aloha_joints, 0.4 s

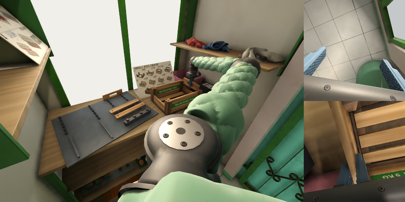R joints 83 118 -101 59 102 -77 -18, 67 -1182 134, 0 0 -100, 67 74 0, 8. L joints -15 77 -3 137 58 -91 60, 456 466 51, 6 17 -98, 25 -96 -15, 110. Torso joints 702. Base. Head -72 34. Camera 80 -88 660, 26 -78 -56, -95 -31 0
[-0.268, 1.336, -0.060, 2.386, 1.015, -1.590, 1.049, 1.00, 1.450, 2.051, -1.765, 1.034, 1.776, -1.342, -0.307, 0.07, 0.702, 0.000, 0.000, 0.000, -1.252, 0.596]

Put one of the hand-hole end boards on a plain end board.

[-0.269, 1.337, -0.060, 2.386, 1.015, -1.589, 1.050, 1.00, 1.481, 2.038, -1.837, 1.022, 1.788, -1.298, -0.312, 0.00, 0.702, 0.000, 0.000, 0.000, -1.252, 0.596]
